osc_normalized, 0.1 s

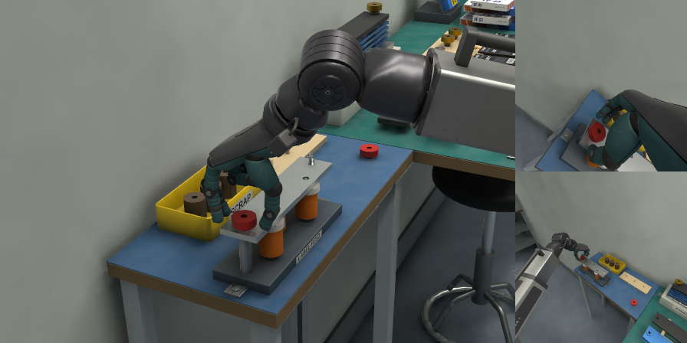R 587 414 98, 1 0 -100, 96 29 0, 45, tips 12 16 122, 24 77 123, 6 77 122, -9 31 78, -18 32 70. Base. Camera -23 962 575, 65 -61 -45, -70 -71 -4

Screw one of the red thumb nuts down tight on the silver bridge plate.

[-0.002, 0.000, 0.002, 0.000, 0.000, 0.000, 0.05, 0.003, 0.007, 0.001, 0.000, 0.000, 0.000, 0.000, 0.000, 0.000, 0.000, 0.000, 0.000, 0.000, 0.000, 0.000, 0.000, 0.000, 0.000]
